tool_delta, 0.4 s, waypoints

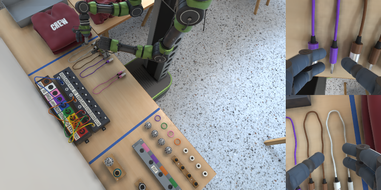R -320 1122 794, -35 91 -21, -59 -4 80, 26, tips 0 -22 145, 12 21 146, -12 21 147. L -172 1213 762, 6 100 4, -63 1 78, 22, tips 0 20 145, 12 -19 147, -12 -19 147. Base. Camera 2020, 9 93 35, 100 -9 0

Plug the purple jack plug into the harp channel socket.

R500500500500500500499t500500500i500500500m500500500 L501501536500500499501t500500500i500500500m500500500 B500500500
